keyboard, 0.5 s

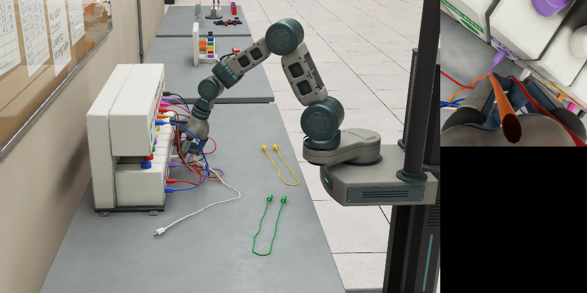R -133 734 1758, -39 92 4, 12 0 99, 0, tips 0 6 147, -23 0 93, 0 22 156, 16 0 122. Base. Camera 789, 0 37 93, 100 1 0

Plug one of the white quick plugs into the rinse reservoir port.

> z5 thumb 0 3 0 middle 0 -2 1
